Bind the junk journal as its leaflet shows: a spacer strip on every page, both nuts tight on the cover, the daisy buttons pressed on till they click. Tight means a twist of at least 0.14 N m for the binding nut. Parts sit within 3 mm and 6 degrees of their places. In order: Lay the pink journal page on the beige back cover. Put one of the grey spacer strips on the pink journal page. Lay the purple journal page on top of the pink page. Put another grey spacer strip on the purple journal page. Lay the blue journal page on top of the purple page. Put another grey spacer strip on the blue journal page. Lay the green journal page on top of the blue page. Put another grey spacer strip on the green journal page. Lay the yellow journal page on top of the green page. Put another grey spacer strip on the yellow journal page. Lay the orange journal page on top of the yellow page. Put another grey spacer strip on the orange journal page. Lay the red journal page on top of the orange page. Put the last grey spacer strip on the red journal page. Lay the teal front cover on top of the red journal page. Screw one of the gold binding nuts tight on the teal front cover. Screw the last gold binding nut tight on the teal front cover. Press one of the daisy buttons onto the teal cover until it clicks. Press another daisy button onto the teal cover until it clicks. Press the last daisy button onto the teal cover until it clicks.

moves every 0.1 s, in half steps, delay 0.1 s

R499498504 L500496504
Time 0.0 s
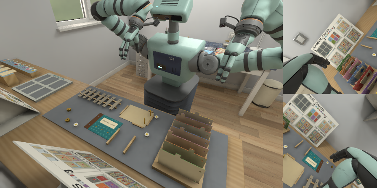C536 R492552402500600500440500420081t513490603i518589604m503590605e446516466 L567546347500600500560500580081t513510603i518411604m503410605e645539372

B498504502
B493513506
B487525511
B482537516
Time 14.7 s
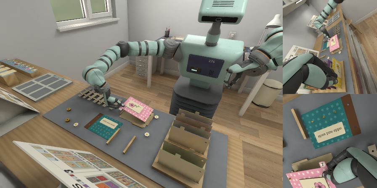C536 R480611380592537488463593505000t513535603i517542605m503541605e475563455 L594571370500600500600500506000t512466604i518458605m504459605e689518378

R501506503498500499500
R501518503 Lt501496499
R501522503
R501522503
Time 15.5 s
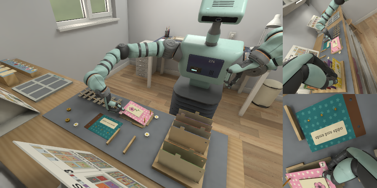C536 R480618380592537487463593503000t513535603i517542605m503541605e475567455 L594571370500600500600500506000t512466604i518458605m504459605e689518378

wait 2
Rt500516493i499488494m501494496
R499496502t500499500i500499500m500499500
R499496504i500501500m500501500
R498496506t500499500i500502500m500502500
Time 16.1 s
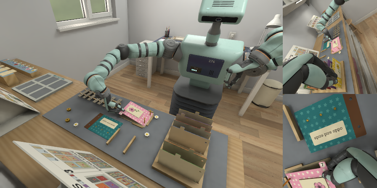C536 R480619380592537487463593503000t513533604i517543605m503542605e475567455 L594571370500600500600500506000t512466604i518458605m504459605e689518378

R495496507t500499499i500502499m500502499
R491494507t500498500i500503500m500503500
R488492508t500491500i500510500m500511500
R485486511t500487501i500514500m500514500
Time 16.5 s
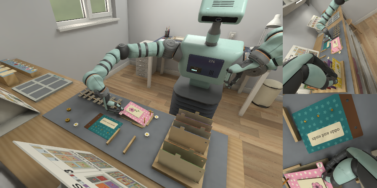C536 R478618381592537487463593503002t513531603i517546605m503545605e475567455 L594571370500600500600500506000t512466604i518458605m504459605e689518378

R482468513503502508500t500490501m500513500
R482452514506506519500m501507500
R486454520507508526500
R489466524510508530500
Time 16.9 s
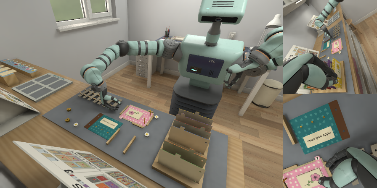C536 R473612384588546485455589507026t513520605i517558605m503559605e475562458 L594571369500600500600500506000t512466604i518458605m504459605e689518378

R493476523511508532500
R495482524511508532500 Lt501496499
R496486522511508532500
R497488520509508531500
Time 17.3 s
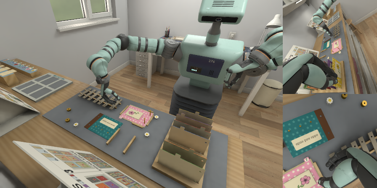C536 R471608389573567485436575518027t513519605i517559605m504559605e474555464 L594571370500600500600500506000t512466604i518458605m504459605e689518378

R499490519509510531500 Lt501497499
R500494517511510532500
R503496516511508532500
R503500514511508532500
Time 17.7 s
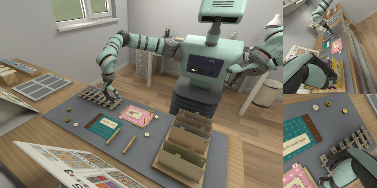C536 R470608393554583486422555528027t513519605i517559605m504559605e475551467 L594571370500600500600500506000t512466604i518458605m504459605e689518378

R504502512511508532500
R504504512511510532500
R504506512511510532500
R505508510511508532500
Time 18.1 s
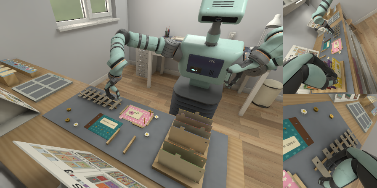C536 R469609396531595491413532538027t513519605i517559605m504559605e475549466 L594571370500600500600500506000t512466604i518458605m504459605e689518378

R504514512511508532500
R501520513511508532500
R499528513510508530500
R498532512507508526500
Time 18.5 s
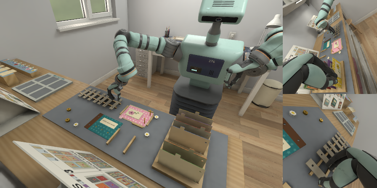C536 R469614398507600498411507545027t513519605i517559605m504559605e476548461 L594571370500600500600500506000t512466604i518458605m504459605e689518378

R499520508
R500504504500500504500
R501498503
hold
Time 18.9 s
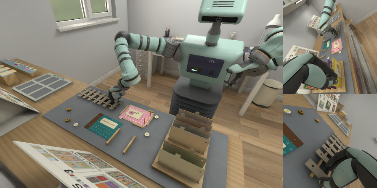C536 R468618400498600500412498548027t513519605i517559605m504559605e477549457 L594571369500600500600500506000t512466604i518458605m504459605e689518378

R502498501
R501508503501502498500
R503518503503502499500
R503520503
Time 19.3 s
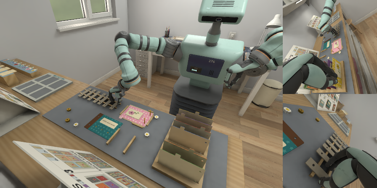C536 R468619400498600501412498548027t513519605i517559605m504559605e476550457 L594571369500600500600500506000t512466604i518458605m504459605e689518378

R502516501
R502508501
hold
hold
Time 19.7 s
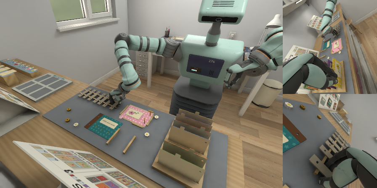C536 R468623400498600501412498548027t513519605i517559605m504559605e476552455 L594571370500600500600500506000t512466604i518458605m504459605e689518378

hold
Rt500506500i500497501m500496501
hold
Rt500506500i500496500m500495500
Rt500501499m500499499
Rt500505499i500495499m500497499
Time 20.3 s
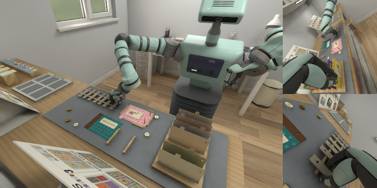C536 R468623400498600501412498548019t513524605i517556606m504555606e476552455 L594571369500600500600500506000t512466604i518458605m504459605e689518378

Rt500506498m500498499
R501486503t500506499
R501468503
R508452497
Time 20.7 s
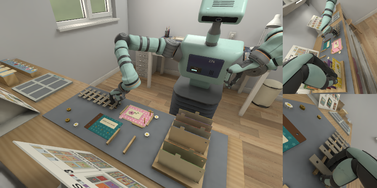C536 R468622400498600501412498548017t513525604i517554605m504554605e476551456 L594571369500600500600500506000t512466604i518458605m504459605e689518378

R522438487
R543446476
R566470461
R578490453
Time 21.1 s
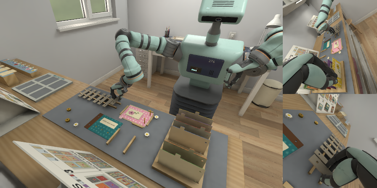C536 R473611397498600501412498548017t513525604i517554605m504554605e478545454 L594571370500600500600500506000t512466604i518458605m504459605e689518378

R584496448
R583498450
R584496453e545492425
R584496453e551492427
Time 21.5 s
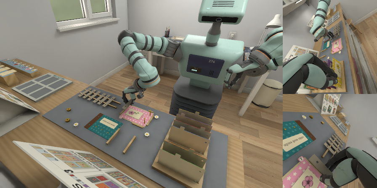C536 R488610387498600502412497548017t513525604i517554605m504554605e485545438 L594571369500600500600500506000t512466604i518458605m504459605e689518378

R582498452
R571506460501500498500
R553512473
R530510483
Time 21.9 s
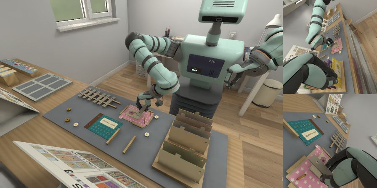C536 R508611375498600502413497549017t513525604i517554605m504554605e496544424 L594571369500600500600500506000t512466604i518458605m504459605e689518378

hold
R501498503
hold
hold
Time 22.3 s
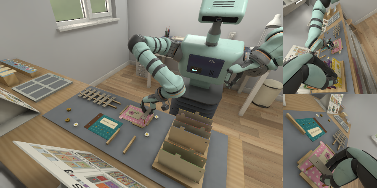C536 R512613372498600502413498548017t513525604i517554605m504554605e498545420 L594571369500600500600500506000t512466604i518458605m504459605e689518378

hold
hold
R497498503
hold
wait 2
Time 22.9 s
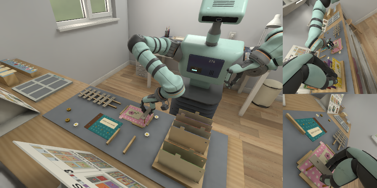C536 R511613373499600502413498548017t513525604i517554605m504554605e498546421 L594571369500600500600500506000t512466604i518458605m504459605e689518378

R501500503497498501500
R503504503495496502500
R503504503495496502500
R502504505495496502500
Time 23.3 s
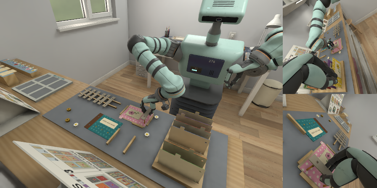C536 R512613373498600500412498547017t513525604i517554605m504554605e498546421 L594571369500600500600500506000t512466604i518458605m504459605e689518378

R500504504
R501504503500498500500
R501506503
R499508502
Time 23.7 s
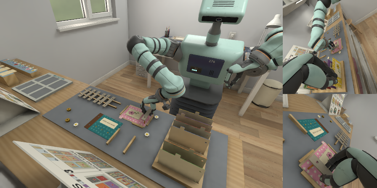C536 R512615373497600498411498545017t513525604i517554605m504554605e497547421 L594571369500600500600500506000t512466604i518458605m504459605e689518378

R499506502
hold
hold
hold
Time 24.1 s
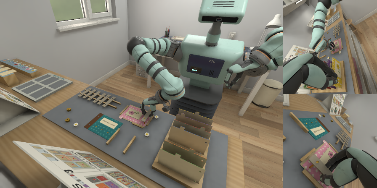C536 R512617373497600499411498545017t513525604i517554605m504554605e497548421 L594571369500600500600500506000t512466604i518458605m504459605e689518378

R501504503
R501512503
R499514502
R499516502
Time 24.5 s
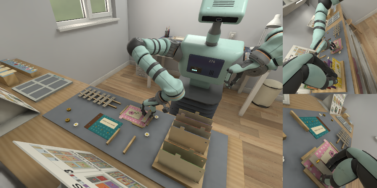C536 R512619373497600499411498545017t513525604i517554605m504554605e497549420 L594571369500600500600500506000t512466604i518458605m504459605e689518378

R499516502
R499514504
R500506504497500501500
R501500503
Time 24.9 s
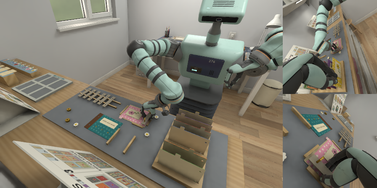C536 R512622373497600498411498545017t513525604i517555605m504554605e497552420 L594571369500600500600500506000t512466604i518458605m504459605e689518378

R499500502500500500500
hold
Rt501504499i500497499m500499500
Rt500501500i500499500
Rt500499500i500501500m500501500
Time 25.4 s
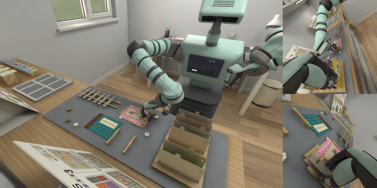C536 R512622373496600498411498545017t513526604i517555605m504555605e497552420 L594571369500600500600500506000t512466604i518458605m504459605e689518378

Rt500498500i500501500m500501500
Rt500497500i500502500m500502500
Rt500496500i500503500m500503500
Rt500495501i500503500m500503500
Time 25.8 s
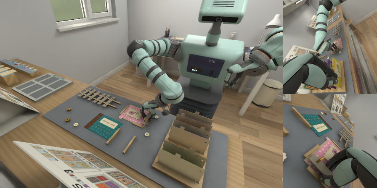C536 R512622373496600498411498545019t513525604i517556606m504556605e497552420 L594571369500600500600500506000t512466604i518458605m504459605e689518378

Rt500495501
Rt500494501
Ri500501500
R501496503t500494501
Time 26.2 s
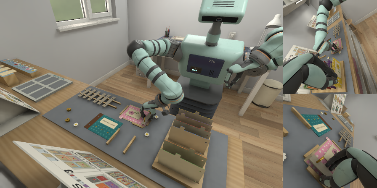C536 R512622373496600498411498545023t513523604i518559606m504559606e497552420 L594571369500600500600500506000t512466604i518458605m504459605e689518378

R501478503499498497500t500494501
R501458503497496497500t500496500
R501442503492492493500t500500499
R500436504487488489500t500502500i500499500e477478532
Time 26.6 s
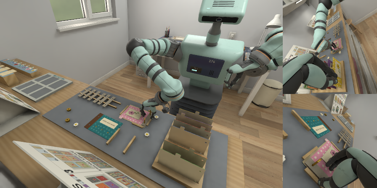C536 R512619373498600497410499544029t513518605i518560606m504559606e496549421 L594571369500600500600500506000t512466604i518458605m504459605e689518378

R503450503485482484500t500502500
R504470501484478481500
R504480500482478480500
R504484500480478480500
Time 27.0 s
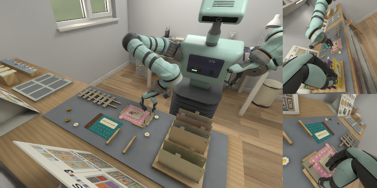C536 R513608373510598486406514531028t513519605i518559606m504559606e490546430 L594571370500600500600500506000t512466604i518458605m504459605e689519378

R504484501480478480500
R504484501480478480500
R506486500480478480500
R506486500480476480500
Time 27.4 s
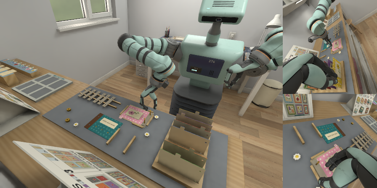C536 R515605372528593475406532511027t513519605i518559606m504559606e482549441 L594571369500600500600500506000t512466604i518458605m504459605e689519378

R506486500480476480500
R507486498479478481500
R507486498479478483500
R510488497477478483500
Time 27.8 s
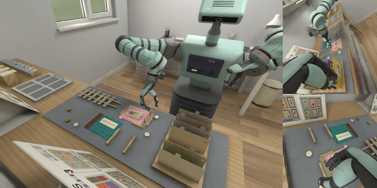C536 R516602371544584468410544492027t513519605i518559606m504559606e477554450 L594571369500600500600500506000t512466604i518458605m504459605e689519378

R512490496476478484500
R513492494475478488500
R517496494471478491500
R520498493470480495500
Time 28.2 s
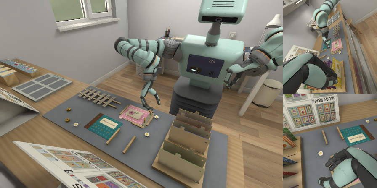C536 R520600369560571463420550466027t513519605i518559606m504559606e475559458 L594571370500600500600500506000t512466604i518458605m504459605e689519378

R523498491469482497500
R525500490468482499500
R525502490468482499500
R523504490468482499500
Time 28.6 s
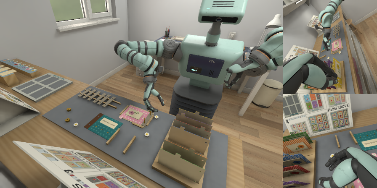C536 R524600367567561458427542446027t513519605i518559606m504559606e473565463 L594571370500600500600500506000t512466604i518458605m504459605e689519378

R525502490468482499500
R525502490468484499500
R525502490468484499500
R525504490468482501500
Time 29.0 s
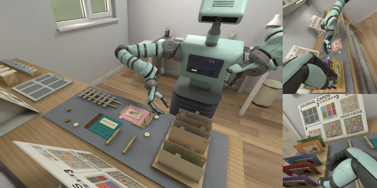C536 R530600364574549454437525427027t513519605i518559606m504559606e473573465 L594571369500600500600500506000t512466604i518458605m504459605e689519378

R525504490468482501500
R523502490468484499500
R521500491473486498500
R515500495481490499500e511548498
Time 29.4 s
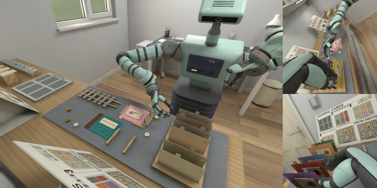C536 R535601361580539453447506415027t513519605i518559606m504559606e475583465 L594571369500600500600500506000t512466604i518458605m504459605e689519378

R509500499489494500500
hold
R502496501
hold
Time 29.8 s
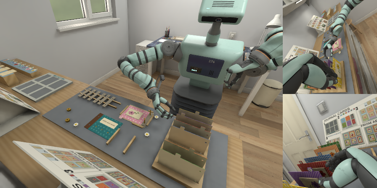C536 R537602360582534454452498412027t513519605i518559606m504559606e476590465 L594571370500600500600500506000t512466604i518458605m504459605e689519378

R502498501t500504500i500496500m500497500
R513502494t500506500i500494500m500494500
R525508486501502498500i500494500e517540477
R528510483t500505500i500493500m500494500e521544474
R525508484t500505500i500493500m500494500e516532474
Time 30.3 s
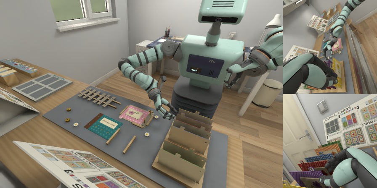C536 R540603359582534454452499412018t513524605i518554606m504554606e478593462 L594571370500600500600500506000t512466604i518458605m504459605e689519378

R516504491502500501500t499505500i500493500m500494500e509516482
Rt499505500i500493500m500494500e505506493
Rt500505500i500493500m500494500
Rt500506500i500495499m500494500
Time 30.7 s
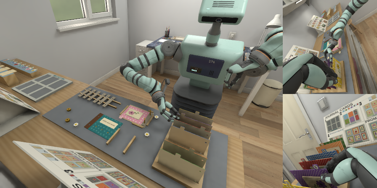C536 R543604356582534454452499413006t513529605i518547606m504548606e480598459 L594571369500600500600500506000t512466604i518458605m504459605e689519378

Rt500506499
Rt501507497i500495498m500498498
Rt502520491i499486494m500494496
Rt504531483i497478488m501489493
